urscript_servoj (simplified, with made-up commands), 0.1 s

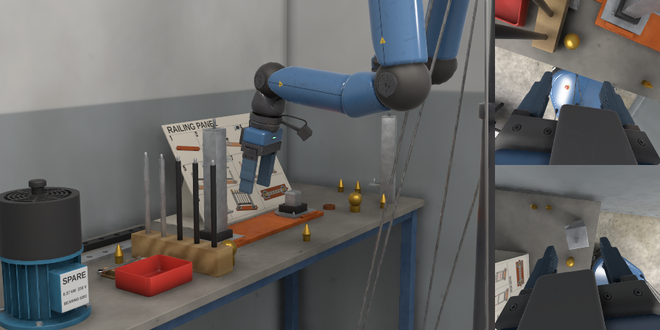R joints 42 13 104 -8 -104 29, 409 -550 318, 7 -25 -97, -96 -29 0, 66. L joints -10 -16 112 -3 -86 19, 370 177 182, 18 3 -98, 16 -99 0, 73. Torso joints 822. Base. Camera -531 1420 483, 59 -79 -17, -80 -59 -1
right: servoj([0.7300, 0.2321, 1.8135, -0.1391, -1.8206, 0.5015])
right: rq_move(77)
left: servoj([-0.1785, -0.2853, 1.9534, -0.0595, -1.4925, 0.3403])
left: rq_move(56)
set_torso([0.822])
set_base([0.000, 0.000, 0.0000])

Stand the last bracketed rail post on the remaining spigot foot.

right: servoj([0.7330, 0.2158, 1.7428, -0.1362, -1.7338, 0.5111])
